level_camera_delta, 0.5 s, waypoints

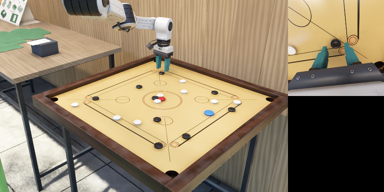R 101 591 1480, 0 100 0, -71 0 70, 46. Base. Camera 626, 0 46 89, 100 0 0

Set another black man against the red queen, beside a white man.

R500519501500500500485 B500500500
